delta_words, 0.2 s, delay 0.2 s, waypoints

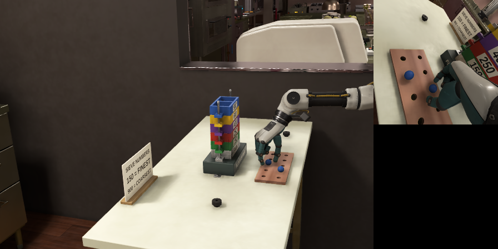R 262 587 1378, 0 100 0, -92 0 -39, 24, tips 15 19 125, 15 72 126, 7 43 75, -10 40 66, -21 39 60. Base. Camera 1375, -1 31 95, 100 5 0

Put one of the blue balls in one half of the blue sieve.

R right 0 tipaway 0 close 8t499506500i500494499r500500499l500500500 B500500500
